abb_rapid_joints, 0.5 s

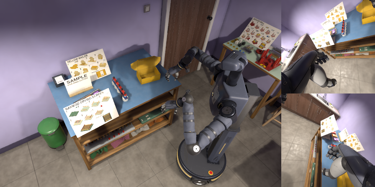R joints 83 55 -62 130 70 -90 56, 455 -164 1201, 0 0 -100, 96 26 0, 40, tips 15 19 125, 21 74 125, 4 74 125, -12 75 122, -27 77 109. L joints 65 47 -38 131 64 -104 49, 452 176 1202, 1 0 -100, -97 26 -1, 69, tips 15 -5 124, 20 -89 125, 4 -89 125, -13 -90 122, -27 -89 109. Torso joints 800. Base. Camera 520 1113 2397, 11 -67 -74, -99 -16 0
T_ROB_R: MoveAbsJ [83.4,54.7,-61.6,130.3,70.3,-90.2,55.8], vmax, fine, tool0;
T_ROB_R: g_MoveTo 40.0;
T_ROB_R: Set_thumb [15.0,19.0,124.5];
T_ROB_R: Set_index [20.6,73.9,125.5];
T_ROB_R: Set_middle [4.0,74.1,125.1];
T_ROB_R: Set_ring [-12.1,74.6,121.6];
T_ROB_R: Set_little [-27.4,77.2,108.9];
T_ROB_L: MoveAbsJ [64.7,47.2,-38.4,131.1,64.1,-104.2,48.8], vmax, fine, tool0;
T_ROB_L: g_MoveTo 68.9;
T_ROB_L: Set_thumb [15.1,-5.1,124.5];
T_ROB_L: Set_index [20.5,-89.1,125.3];
T_ROB_L: Set_middle [3.8,-88.8,125.4];
T_ROB_L: Set_ring [-12.7,-89.7,121.7];
T_ROB_L: Set_little [-27.0,-88.7,109.3];
Set_torso [799.6];
Set_base [0.0,0.0,0.0];

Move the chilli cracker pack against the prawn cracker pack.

T_ROB_R: MoveAbsJ [83.2,54.7,-61.7,129.9,70.3,-89.9,55.4], vmax, fine, tool0;
T_ROB_R: Set_thumb [15.4,19.0,124.2];
T_ROB_R: Set_index [20.6,74.0,125.5];
T_ROB_R: Set_middle [4.1,73.6,125.3];
T_ROB_R: Set_little [-27.4,77.2,108.8];
T_ROB_L: MoveAbsJ [64.7,46.9,-38.6,130.6,63.9,-104.1,48.5], vmax, fine, tool0;
T_ROB_L: Set_thumb [15.0,-4.3,124.1];
T_ROB_L: Set_middle [3.8,-89.6,125.9];
T_ROB_L: Set_ring [-12.3,-89.0,121.5];
T_ROB_L: Set_little [-27.7,-91.6,108.2];
Set_base [60.6,1.0,2.0];
